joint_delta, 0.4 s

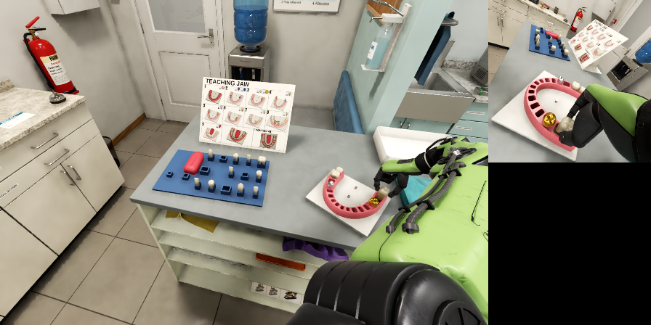R joints -57 83 27 68 85, 168 -737 90, -6 9 -99, 100 2 -6, 16, tips 16 23 125, 16 64 126, 7 44 68, -10 41 61. Torso joints 779. Base. Head -42 42. Camera 112 -57 661, 55 -50 -67, -67 -74 0

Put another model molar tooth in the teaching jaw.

R512490511482493485t499505499i501494498m500500500r500500500 T504 B500500500
